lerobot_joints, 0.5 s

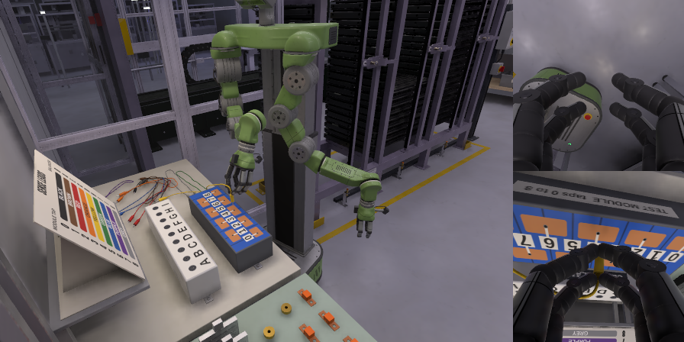R joints -55 -2 60 61 27 -133 11, 439 154 990, 42 -4 -91, 10 100 0, 0, tips 18 -5 147, 18 6 147, -18 7 147, -18 -9 147. L joints 104 -27 44 59 153 91 -103, 10 488 667, 0 0 -100, 89 46 0, 26, tips 18 21 147, 18 -21 147, -18 -21 147, -18 21 147. Torso joints 740. Base. Camera 1078 839 1586, -65 -58 -49, -64 76 -6
{"right_j1.pos": -54.9, "right_j2.pos": -1.6, "right_j3.pos": 59.9, "right_j4.pos": 61.0, "right_j5.pos": 27.0, "right_j6.pos": -133.3, "right_j7.pos": 11.0, "right_grip.pos": 0, "right_thumb_x.pos": 18.4, "right_thumb_y.pos": -5.2, "right_thumb_z.pos": 146.6, "right_index_x.pos": 18.4, "right_index_y.pos": 5.6, "right_index_z.pos": 147.0, "right_middle_x.pos": -18.4, "right_middle_y.pos": 7.3, "right_middle_z.pos": 146.8, "right_ring_x.pos": -18.4, "right_ring_y.pos": -9.3, "right_ring_z.pos": 147.3, "left_j1.pos": 103.7, "left_j2.pos": -26.8, "left_j3.pos": 44.2, "left_j4.pos": 58.8, "left_j5.pos": 153.2, "left_j6.pos": 90.6, "left_j7.pos": -102.8, "left_grip.pos": 21, "left_thumb_x.pos": 18.5, "left_thumb_y.pos": 20.9, "left_thumb_z.pos": 146.6, "left_index_x.pos": 18.4, "left_index_y.pos": -21.1, "left_index_z.pos": 146.7, "left_middle_x.pos": -18.4, "left_middle_y.pos": -21.3, "left_middle_z.pos": 146.8, "left_ring_x.pos": -18.4, "left_ring_y.pos": 21.1, "left_ring_z.pos": 146.8, "t1.pos": 740.1, "forward.pos": 0.0, "left.pos": 0.0, "turn_left.pos": 0.0}

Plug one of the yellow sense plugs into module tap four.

{"right_j1.pos": -55.2, "right_j2.pos": -2.7, "right_j3.pos": 57.6, "right_j4.pos": 62.4, "right_j5.pos": 24.3, "right_j6.pos": -129.4, "right_j7.pos": 9.0, "right_grip.pos": 0, "right_thumb_x.pos": 18.4, "right_thumb_y.pos": 4.9, "right_thumb_z.pos": 141.8, "right_index_x.pos": 18.4, "right_index_y.pos": -9.3, "right_index_z.pos": 139.7, "right_middle_x.pos": -18.4, "right_middle_y.pos": -6.8, "right_middle_z.pos": 140.6, "right_ring_x.pos": -18.4, "right_ring_y.pos": 7.5, "right_ring_z.pos": 139.6, "left_j1.pos": 103.7, "left_j2.pos": -26.8, "left_j3.pos": 44.2, "left_j4.pos": 58.8, "left_j5.pos": 153.2, "left_j6.pos": 90.6, "left_j7.pos": -102.8, "left_grip.pos": 20, "left_thumb_x.pos": 18.5, "left_thumb_y.pos": 20.6, "left_thumb_z.pos": 146.6, "left_index_x.pos": 18.4, "left_index_y.pos": -21.2, "left_index_z.pos": 146.7, "left_middle_x.pos": -18.4, "left_middle_y.pos": -21.3, "left_middle_z.pos": 146.7, "left_ring_x.pos": -18.4, "left_ring_y.pos": 20.5, "left_ring_z.pos": 146.8, "t1.pos": 740.1, "forward.pos": -0.1, "left.pos": 0.0, "turn_left.pos": 0.0}
